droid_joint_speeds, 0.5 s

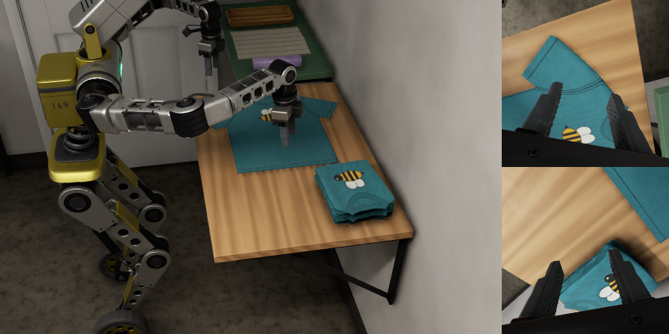R joints 106 37 -100 69 -84 90 -119, 572 -265 195, 12 -4 -99, 51 86 3, 50. L joints 101 53 -91 111 99 -95 29, 406 211 168, 0 0 -100, 51 86 0, 50. Torso joints 378. Base. Camera 241 -1584 1186, 13 76 -63, 99 -17 0

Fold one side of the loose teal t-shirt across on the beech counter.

[-0.04, -0.03, -0.12, 0.20, 0.05, -0.11, 0.80, 0.54, -0.10, -0.07, -0.08, -0.23, -0.11, 0.11, -0.77, 0.55, 0.000, 0.000, 0.000, 0.000]
